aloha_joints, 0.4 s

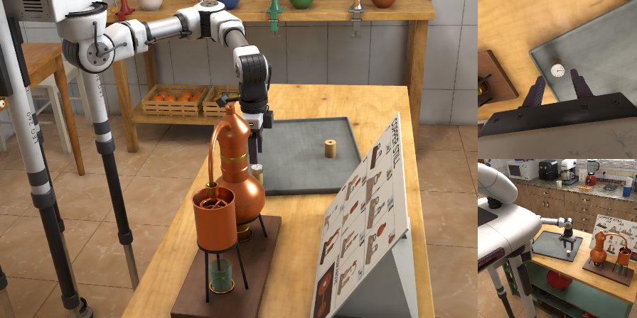R joints -59 91 95 117 91 85 114, 674 6 915, 0 0 -100, -14 99 0, 51. Torso joints 685. Base. Camera 1115 -1192 1592, -33 81 -48, 94 34 -6
[-1.033, 1.595, 1.657, 2.043, 1.583, 1.483, 1.993, 0.46, 0.685, 0.000, 0.000, 0.000]

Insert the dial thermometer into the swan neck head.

[-1.034, 1.581, 1.682, 2.041, 1.609, 1.465, 1.992, 0.46, 0.685, 0.000, 0.000, 0.000]
